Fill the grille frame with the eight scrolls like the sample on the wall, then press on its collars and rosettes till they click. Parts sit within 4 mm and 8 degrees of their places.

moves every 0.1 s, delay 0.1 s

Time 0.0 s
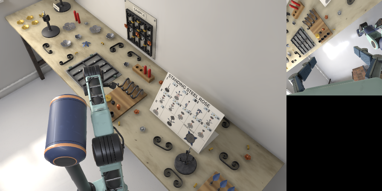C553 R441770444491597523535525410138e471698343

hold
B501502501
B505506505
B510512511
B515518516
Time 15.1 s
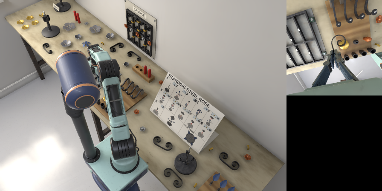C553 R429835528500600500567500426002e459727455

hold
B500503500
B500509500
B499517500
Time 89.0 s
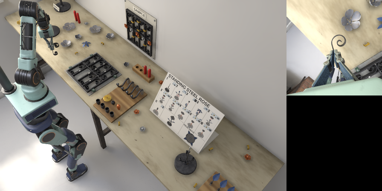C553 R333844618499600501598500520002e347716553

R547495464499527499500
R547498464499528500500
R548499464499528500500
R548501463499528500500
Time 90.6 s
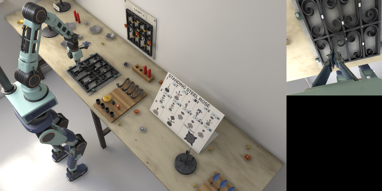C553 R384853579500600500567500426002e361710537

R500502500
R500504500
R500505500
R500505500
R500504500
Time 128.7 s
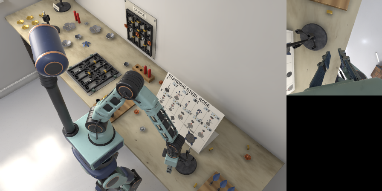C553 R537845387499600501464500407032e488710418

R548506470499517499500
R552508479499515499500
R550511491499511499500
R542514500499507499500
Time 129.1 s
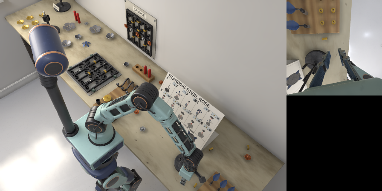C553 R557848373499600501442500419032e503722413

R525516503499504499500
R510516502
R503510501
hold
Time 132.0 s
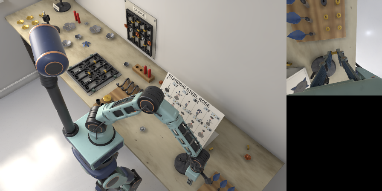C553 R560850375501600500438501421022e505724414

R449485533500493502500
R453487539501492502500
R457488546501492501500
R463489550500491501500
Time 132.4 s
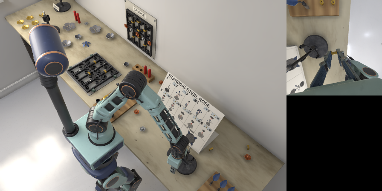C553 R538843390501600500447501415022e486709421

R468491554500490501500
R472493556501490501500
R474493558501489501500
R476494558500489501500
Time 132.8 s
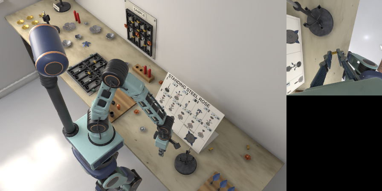C553 R522839416501600500461500408022e466701429

R476495559500489501500
R477495558501489501500
R476496557501488501500
R474497558501488501500
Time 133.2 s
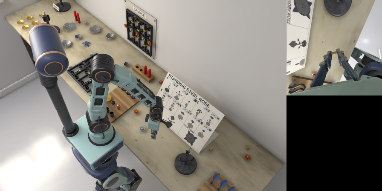C553 R513836438500600499475499403022e458699432

R472498557501488501500
R471498556502488501500
R469499555502488500500
R467500555501488500500
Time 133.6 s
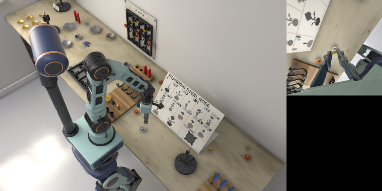C553 R501835462500600499493499400022e453698434

R464501553501488501500
R462502552501487501500
R460503551501488501500
R458504551501488501500
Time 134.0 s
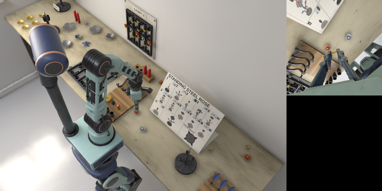C553 R484836488501600499514499401022e453699442

R458505550501488501500
R458505549501489501500
R457505549501489501500
R457506550501489501500
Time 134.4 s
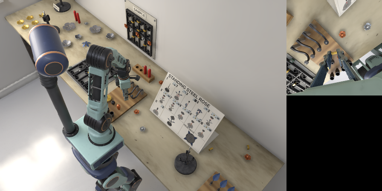C553 R466838509501600499531499405022e454702455

R459506549501489501500
R461505549501489501500e502516536
R461505551501490501500
R461506551501491501500
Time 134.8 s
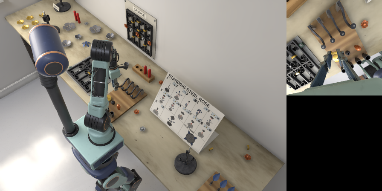C553 R448840530500600499546499411022e454709471

R462507551501491501500
R463506552501491500500
R464506553501492500500
R465506551501493500500
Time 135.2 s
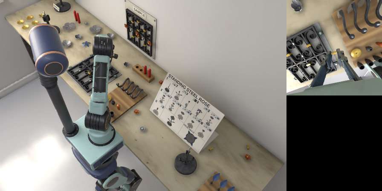C553 R433842550500600499556499417022e451718484

R465507552501494501500
R466509552502494501500
R469512548502495500500
R473515542501496500500
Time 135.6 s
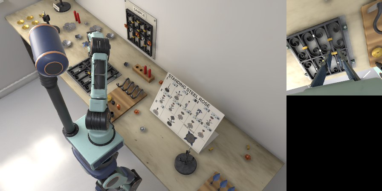C553 R418845572500600499564499423022e444733500

R483517527501498500500
R493517514
R499510505
hold
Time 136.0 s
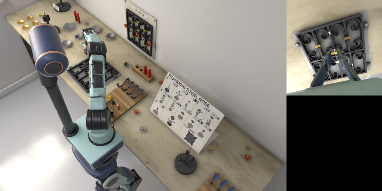C553 R410852584500600499567499426022e437748509

hold
hold
hold
R501502499
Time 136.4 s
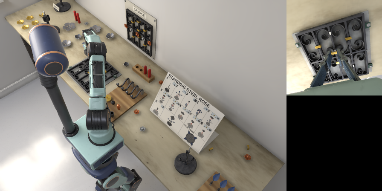C553 R410853585500600500567500426022e437748509

R502503498
R502503497
hold
R500502500
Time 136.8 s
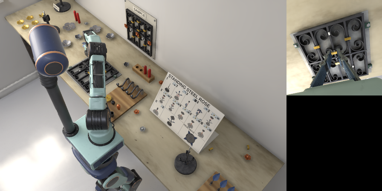C553 R411854584500600500567500426022e437748509

R500505500
R500507500
R500507500
R500505500
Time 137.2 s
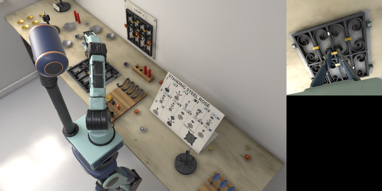C553 R411856584500600500567500425022e437749509

hold
hold
hold
R500500500500500500510
R500500500500500500507
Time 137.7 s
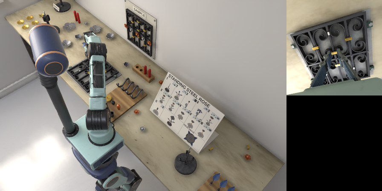C553 R411857584500600500567500426022e437749509

hold
hold
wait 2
R500497500
R500494500500500500483
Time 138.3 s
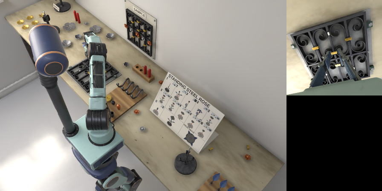C553 R411857584500600500567500426029e437749509

R500495500
hold
hold
hold
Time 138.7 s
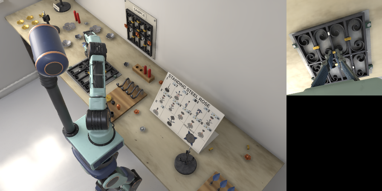C553 R411855584500600500567500426012e437748509

R500502500
R500505500e503504502
R500508500
R500511500
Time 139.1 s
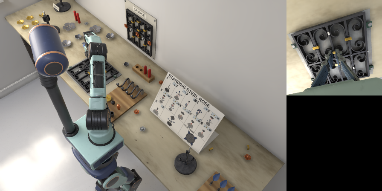C553 R411856584500600500567500426012e438749509

R500516500
R500520500
R500520500
R500520500
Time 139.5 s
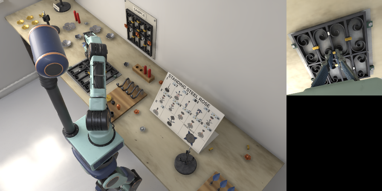C553 R411857584500600501567501426012e438750509

hold
hold
R502500500500500500505
R506481498500502500520
R522465494501506500500
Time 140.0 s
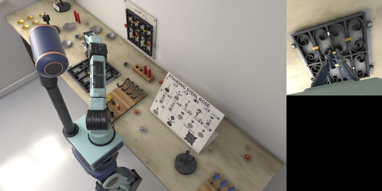C553 R412854584500600500566500425025e439747508

R539459489501510500500
R550468487500513500500
R556475486499516500500
R559479484499516500500
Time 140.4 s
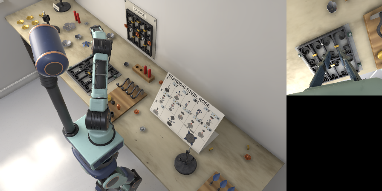C553 R428841579500600502554501416033e445736501

R558482484499516500500
R560484484499516500500
R559486484499515500500e525487483
R560487483499516500500
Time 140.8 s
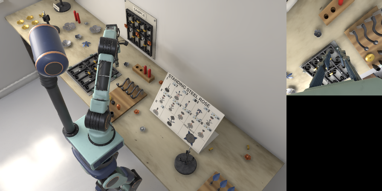C553 R457832571500600501529501404033e458725491

R560489483499516500500
R560490483500516499500
R560491482500516499500
R560492481499516500500
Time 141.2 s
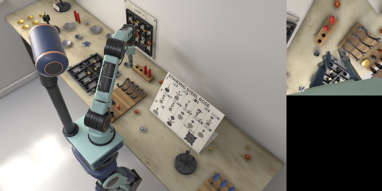C553 R480828564500600501508501400033e465722486

R560493482499515500500
R559495482500515500500
R559497480500516500500
R560498479500516499500
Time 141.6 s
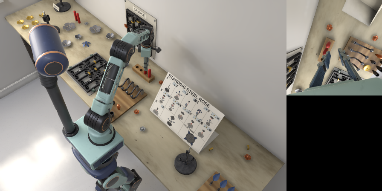C553 R509825555500600500481500402033e476722480

R560499479500515499500
R559501477499516500500
R559503474499516500500
R557505472500516500500e526511491
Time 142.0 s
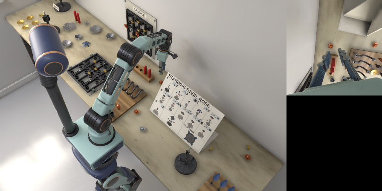C553 R535825544499600500459499409033e485727478

R555506469500516499500e525511489
R552509466500517499500
R549512464500517499500
R548513461500517499500
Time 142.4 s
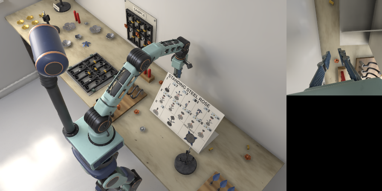C553 R558829530500600500437500422033e496732474

R546515460500517500500
R543518460500517500500
R543522458500518499500
R539524458500520499500
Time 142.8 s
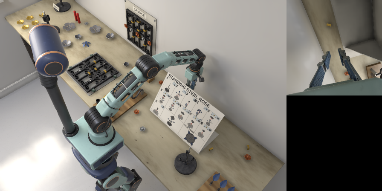C553 R575835514499600500421500438033e504737470

R535526457500524500500
R527531459500525500500
R519532466500523499500
R509528480499515499500
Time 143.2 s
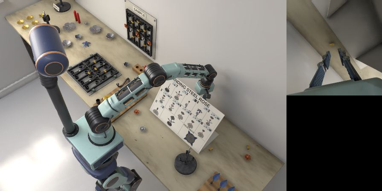C553 R589848496499600500405499469033e513746465

R503522492499507499500
R501512499
R500503500
hold
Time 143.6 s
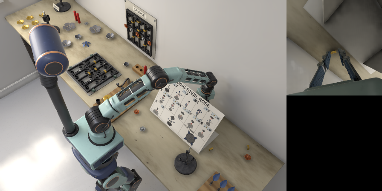C553 R590855492500600500402500479033e515750464

R500500500
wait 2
R501502502501500500500
R502505503
R502509502
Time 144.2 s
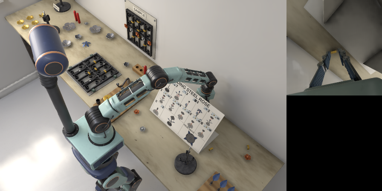C553 R591856493500600500402500479033e516751464

R501511501
R500508500
R500504500
R500502500
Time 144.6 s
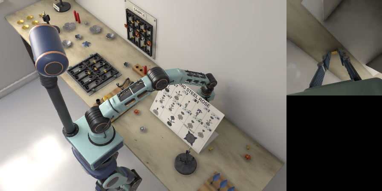C553 R591859493500600500402500479033e517753465

R500501500500500500467
hold
hold
hold
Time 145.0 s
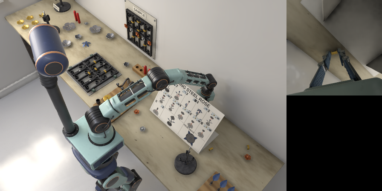C553 R591860493500600500402500479026e517753465

hold
hold
hold
hold
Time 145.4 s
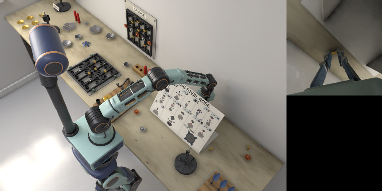C553 R591860493500600500402500479022e517753465

R499490501500499500500
R497479505500496500500
R490468516500488500500
R482464528500479500500
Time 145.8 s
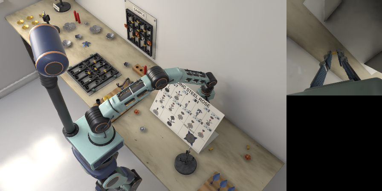C553 R590856494500600501403500476022e516750465

R473464537500476500500
R468469541500477500500e482480509
R464473542500479501500
R462476541500482501500
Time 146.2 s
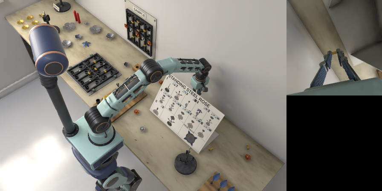C553 R580841509501600501416501446022e508741468

R459478541500484501500
R457481539500486500500
R455484538500486500500
R453485537500485500500
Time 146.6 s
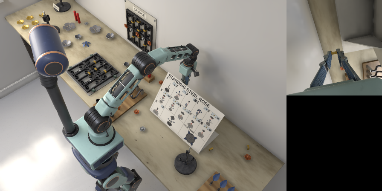C553 R562831527500600500432500427022e498733473

R452487535500485501500
R449489533500485501500
R449490531500485500500
R447492530500485500500
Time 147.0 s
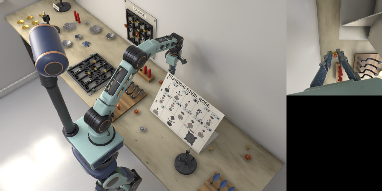C553 R538825544500600500452500412022e485727479

R446494529500484501500
R445497528500484501500e483496507
R445498527500484501500e484497508
R443500527500483501500e482499510
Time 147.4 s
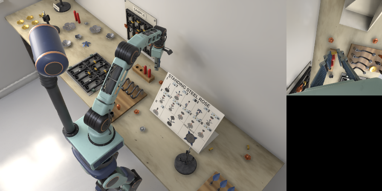C553 R515823556500600500474500403022e477725482

R443502526500483500500e481501512
R445505525500483500500
R444506526500483501500
R446508525501483500500
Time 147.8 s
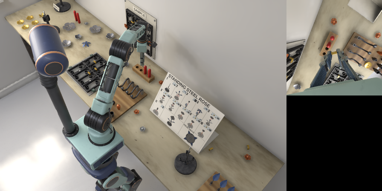C553 R493823566500600500497500400022e471726487

R446510524501483500500
R444511524500483500500
R445513524500483500500
R446515523501483501500
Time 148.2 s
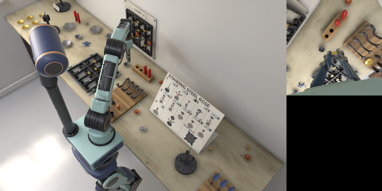C553 R469828577500600500523500403022e462730494

R445517523501482501500
R445520523501482500500
R447523523500483500500
R450525521500484500500
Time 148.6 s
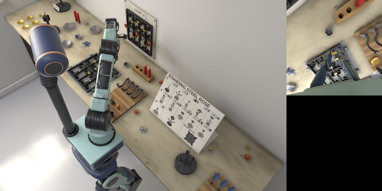C553 R445835587500600500548500412022e453740504

R457529518501486501500
R467531514501489501500
R481528509501493501500
R492522504501497500500
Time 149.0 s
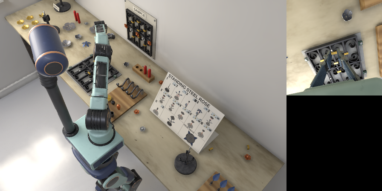C553 R426849596500600499566500425022e441758513

R499511501
hold
hold
hold
